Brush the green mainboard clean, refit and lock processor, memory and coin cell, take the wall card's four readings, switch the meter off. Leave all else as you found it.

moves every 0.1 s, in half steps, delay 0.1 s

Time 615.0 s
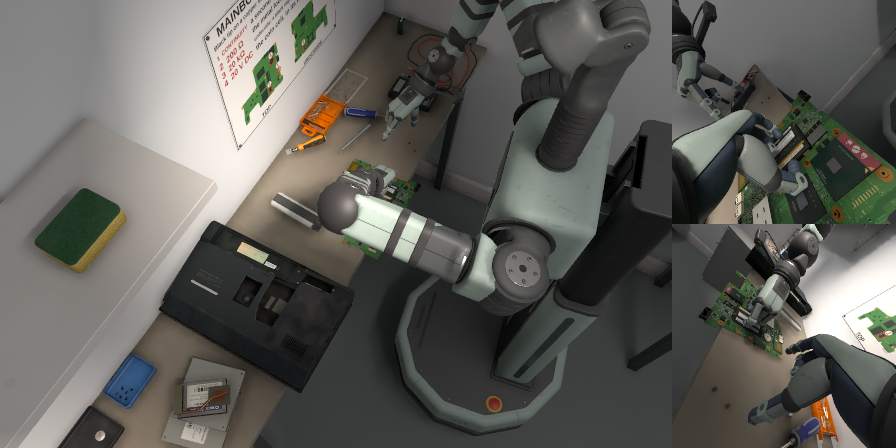C561 R532787478486598490420482443060t512490603i513589604m505536562r491534556e582681505 L523803442503600505450506414023t514485591i514437591m505463558r491465552e499704372

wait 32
L505502497500502500500
L509502495
L511502493500504500500t500496499
L511500493
L509500494
hold
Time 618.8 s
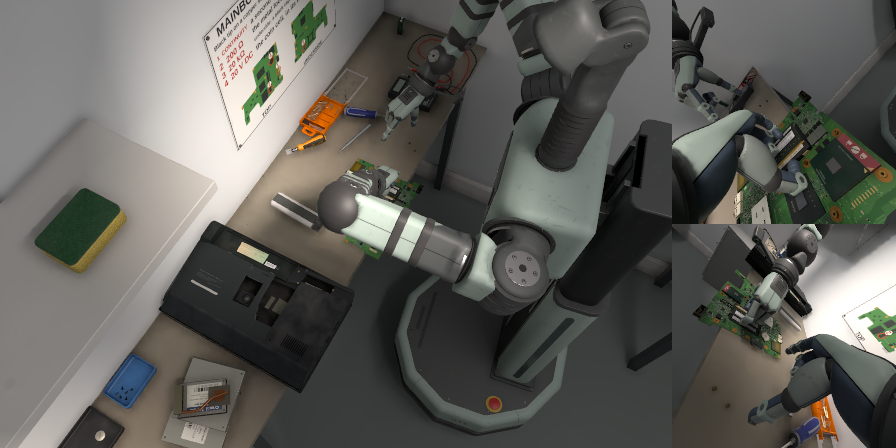C561 R532787478486598490420482443060t512490603i513589604m505536562r491534556e582681505 L525803441504600505448506415023t513485590i513437591m505463558r491465552e499704372

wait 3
Lt500498500i500502500
Lt500499500i500501500
Lt500501500i500499500
hold
Lt499502500i500498500
Lt500502500
L499500498501502502500t500503500i500497500
hold
L499498498500500500500i499497500
hold
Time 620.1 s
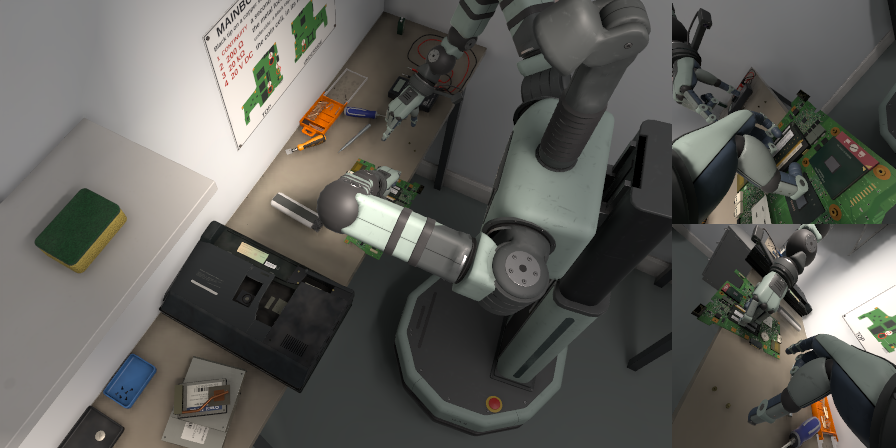C561 R532787478486598490420482443060t512490603i513589604m505536562r491534556e582681505 L525803441503600505447505415028t513489591i513433591m505463558r491465552e499704372

hold
Lm500500502r500501502
Lm500500503r500501503
Lm500500503
Lm500500502r500500502
Lm500500502
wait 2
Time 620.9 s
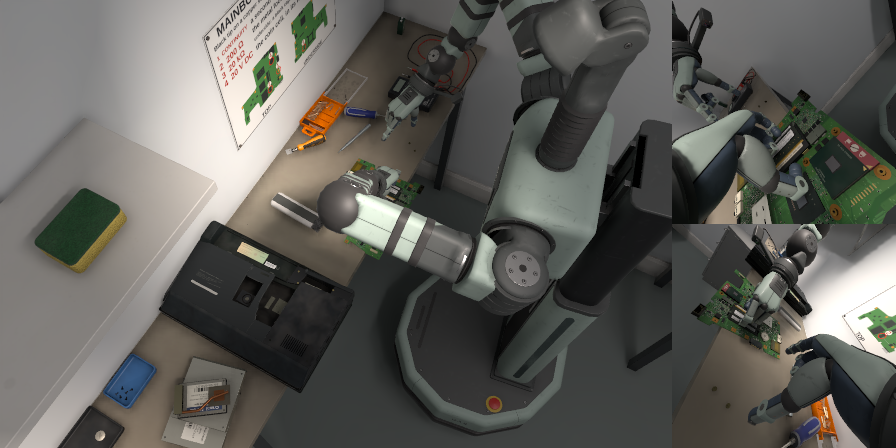C561 R532787478486598490420482443060t512490603i513589604m505536562r491534556e582681505 L525803441503600504448505415029t513489591i513432591m505464562r491466555e499704372

L502482499
L502458499e501472489
L501442498e502460483
L501440498e504458482
L501456498
